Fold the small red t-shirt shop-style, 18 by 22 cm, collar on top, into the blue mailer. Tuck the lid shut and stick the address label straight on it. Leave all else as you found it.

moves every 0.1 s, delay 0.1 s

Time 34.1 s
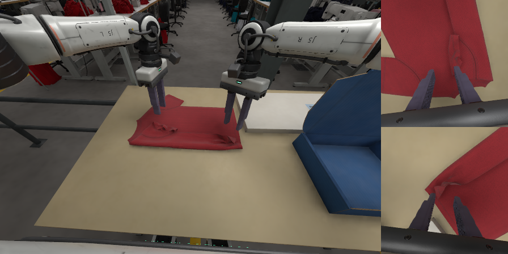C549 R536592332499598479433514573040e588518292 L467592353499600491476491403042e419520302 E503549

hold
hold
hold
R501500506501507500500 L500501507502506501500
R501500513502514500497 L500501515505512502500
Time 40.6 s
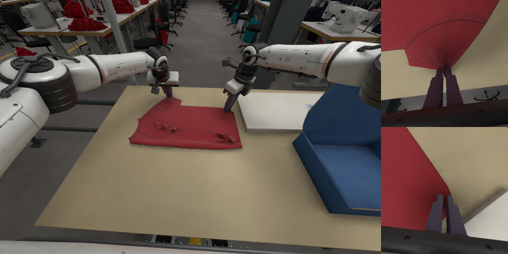C549 R541609372489598514575499567008e580526297 L470608401503588547400500505007e430536306 E503549

hold
hold
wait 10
R500497500
R500493500499500500512
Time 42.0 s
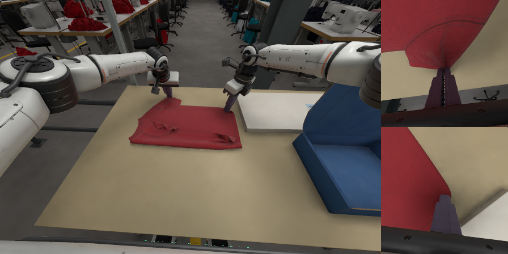C549 R541609372489598513575500567000e580526297 L470608401502588547400500505003e430535306 E503549

R502492500498500498500
R503494500497500497530
R503494499496500496500
R504494498495500495534
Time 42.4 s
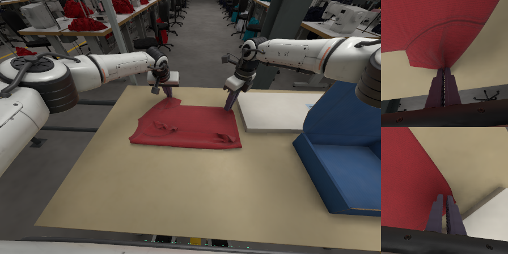C549 R542606372492599510575500567019e577525297 L470608401502588547400500505003e430535306 E503549

R504495499495500495500
R503496499496500496500
R502498499497500498500
hold
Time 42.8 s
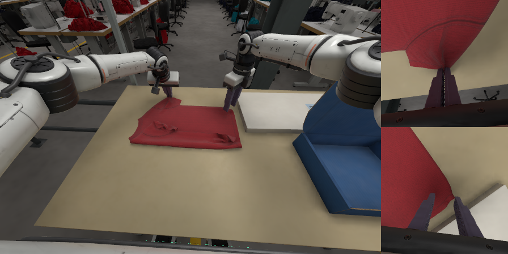C549 R543604371498600503575500567042e570526299 L470608401502588547400500505003e430535306 E503549

hold
hold
hold
R498500502502506500500
R496500504503512501500
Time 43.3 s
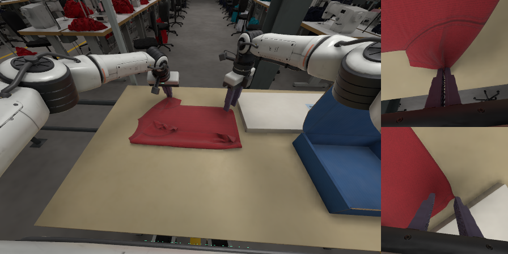C549 R543604371498600503575500566042e569526299 L470608401502588547400500505003e430535306 E503549

R496500505503514501500
R496500506503515501500
R495501506503515501500
R496502505503514501500
